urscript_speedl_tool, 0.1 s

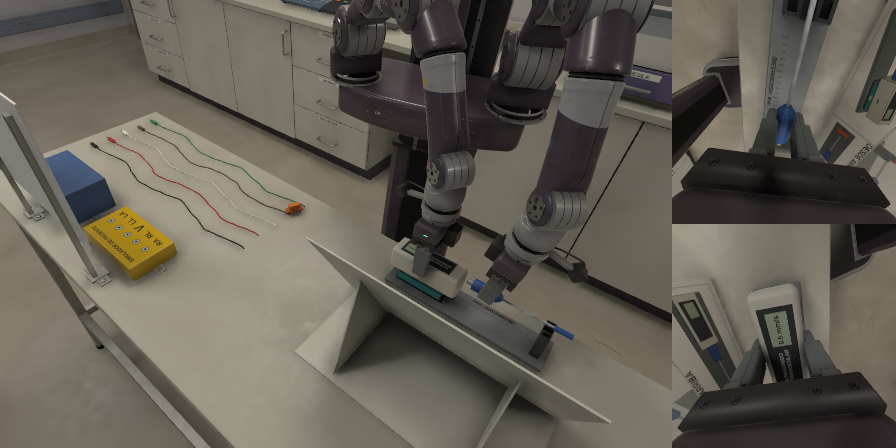R 203 601 575, 0 100 0, 62 0 78, 52. L 306 590 491, -13 99 11, -64 0 -77, 22. Base. Camera 683, 2 66 75, 100 -3 0

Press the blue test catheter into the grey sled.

speedl(in_tool([0.000, 0.000, 0.000, 0.00, 0.00, 0.00]), a=5) # right
rq_move(142) # right
speedl(in_tool([0.004, 0.002, 0.055, 0.00, 0.00, 0.00]), a=5) # left
rq_move(255) # left
set_base([0.000, 0.000, 0.00])
